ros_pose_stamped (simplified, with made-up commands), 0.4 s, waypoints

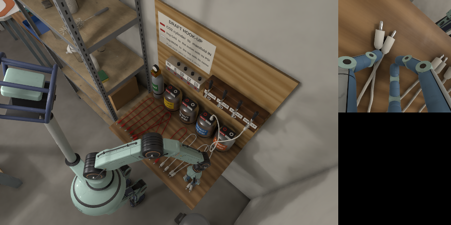R 309 -397 30, -34 4 -94, -3 100 5, 20, tips 0 -34 147, 8 5 147, -9 5 147. Base. Camera 4 -505 1444, 36 33 -87, 68 -74 0
pose: {position: {x: 0.3094, y: -0.3970, z: 0.0297}, orientation: {x: 0.017, y: -0.984, z: -0.023, w: 0.173}}
gripper: {position: 0.0196}
thumb: {thumb_x: 0.0000, thumb_y: -0.0337, thumb_z: 0.1466}
index: {index_x: 0.0084, index_y: 0.0049, index_z: 0.1467}
middle: {middle_x: -0.0088, middle_y: 0.0049, middle_z: 0.1470}
base: {forward: 0.0000, left: 0.0000, turn_left: 0.000}

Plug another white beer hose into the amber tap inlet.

pose: {position: {x: 0.3098, y: -0.3973, z: 0.0162}, orientation: {x: 0.017, y: -0.985, z: -0.023, w: 0.172}}
gripper: {position: 0.0194}
thumb: {thumb_x: 0.0000, thumb_y: -0.0333, thumb_z: 0.1463}
index: {index_x: 0.0082, index_y: 0.0048, index_z: 0.1465}
middle: {middle_x: -0.0085, middle_y: 0.0053, middle_z: 0.1471}
base: {forward: 0.0001, left: -0.0001, turn_left: 0.000}
